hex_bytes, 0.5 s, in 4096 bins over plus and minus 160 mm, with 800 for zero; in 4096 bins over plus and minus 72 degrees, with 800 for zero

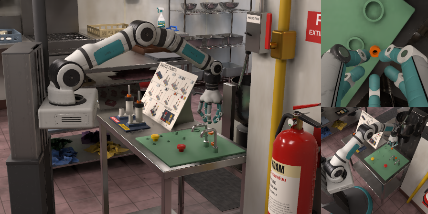R 239 674 2079, -1 100 0, 100 1 3, 32, tips 0 -24 147, 23 -7 147, 14 20 146, -14 19 146, -23 -7 146. Base. Camera 756, 0 28 96, 100 0 0

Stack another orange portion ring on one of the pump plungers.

7FA813890800800800CC2800800800800800800800800800800800800800800800800800800
